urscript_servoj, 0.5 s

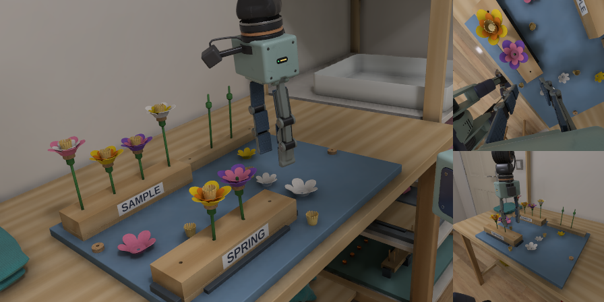R joints -18 25 21 118 -16 41 -46, 373 228 163, 0 -4 -100, 100 9 0, 55. Torso joints 367. Base. Camera -259 545 470, 86 -32 -40, -38 -92 -10
servoj([-0.3068, 0.4367, 0.3581, 2.0645, -0.2878, 0.7111, -0.8000])
rq_move(154)
set_torso([0.367])
set_base([0.000, 0.000, 0.0000])

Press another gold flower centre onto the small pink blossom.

servoj([-0.3478, 0.5040, 0.2234, 2.2597, -0.2738, 0.4118, -0.5043])
